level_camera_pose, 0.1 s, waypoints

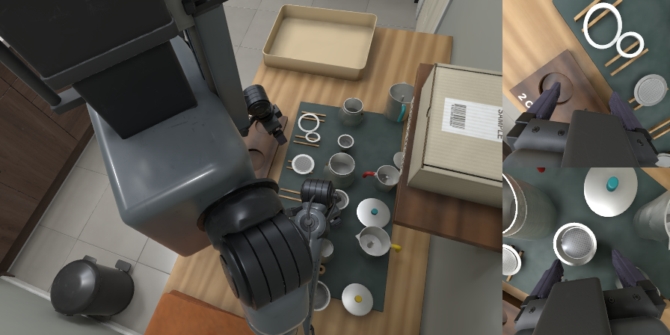R 114 912 297, 22 97 11, 45 0 -89, 94. L -33 910 592, 22 97 12, 45 1 -89, 94. Base. Camera 970, -12 89 44, 99 13 0
R529728324522597511545500411094 L492727398522597512545501411094 B500500500

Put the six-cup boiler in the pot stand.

R529728324521597511545500411094
